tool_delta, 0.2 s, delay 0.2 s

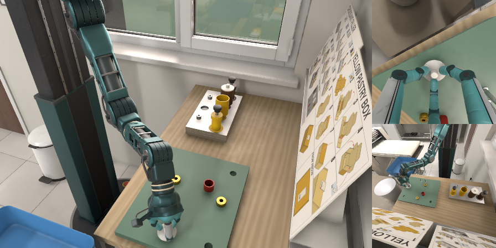R -62 761 483, 0 100 0, -22 0 98, 26, tips 0 -21 152, 18 11 152, -18 10 153. Base. Camera 810, 0 61 79, 100 1 0

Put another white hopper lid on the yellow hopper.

R500500500500500500490t500504500i496498500m505497499 B500500500
